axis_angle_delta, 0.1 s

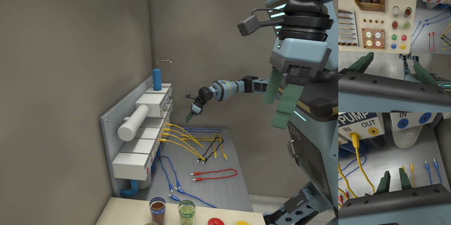R 563 -444 176, 53 1 -85, 3 -100 0, 26. L 355 331 561, 13 -2 -99, -17 -99 0, 110. Base. Camera 496 688 693, 15 -91 -38, -99 -15 -3

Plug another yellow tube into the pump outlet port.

right position: -0.5 -2.8 -4.3; rotation: 0.11 0.79 0.60 0.7
left position: 0.0 0.0 0.0
base: 0.0 0.0 0.0
